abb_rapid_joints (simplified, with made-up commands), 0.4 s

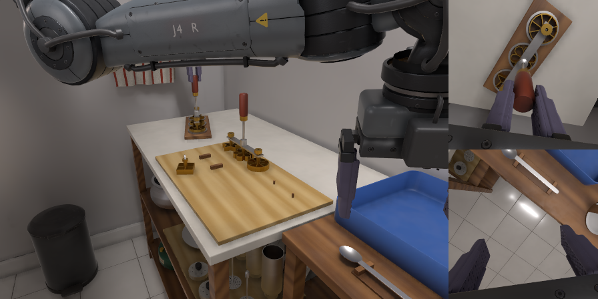R joints 20 1 21 82 14 -99 72, 529 -377 237, 9 13 -99, 96 -28 5, 94. L joints -44 108 -26 96 -18 8 -138, 231 625 220, 0 0 -100, -89 -46 0, 26. Torso joints 657. Base. Camera 347 -641 417, 0 92 -38, 100 -1 -3
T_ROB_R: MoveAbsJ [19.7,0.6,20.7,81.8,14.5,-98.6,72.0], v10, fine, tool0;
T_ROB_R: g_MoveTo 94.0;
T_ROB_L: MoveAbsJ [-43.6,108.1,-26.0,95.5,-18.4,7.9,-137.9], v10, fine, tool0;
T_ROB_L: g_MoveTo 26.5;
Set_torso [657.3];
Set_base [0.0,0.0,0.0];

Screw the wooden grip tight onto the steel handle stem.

T_ROB_R: MoveAbsJ [19.8,0.6,20.7,81.9,14.5,-98.7,71.9], v10, fine, tool0;
T_ROB_L: MoveAbsJ [-50.3,112.0,-24.8,95.6,-12.5,8.6,-162.2], v80, fine, tool0;
T_ROB_L: g_MoveTo 0.0;
